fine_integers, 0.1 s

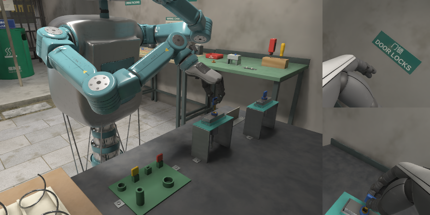R 568 6 1007, 16 29 -94, 97 -23 9, 1, tips 16 38 124, 23 54 125, 7 53 125. L 504 -39 1358, 56 -83 -7, -83 -55 -8, 96, tips 15 12 123, 21 -106 124, 4 -106 125. Camera 824 -695 1269, -52 77 -37, 83 56 -1
56787,603,100678,-23206,-18536,-4682,109,1559,3757,12417,2329,5424,12537,698,5308,12500,50412,-3902,135824,16785,-9820,16359,9600,1514,1192,12311,2123,-10561,12426,407,-10614,12531

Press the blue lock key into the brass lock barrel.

56770,628,99882,-22946,-18624,-4670,0,1799,6305,11297,2081,4224,12041,512,4047,11758,50428,-3891,135822,16787,-9818,16359,9600,1513,1192,12312,2123,-10561,12426,407,-10614,12531
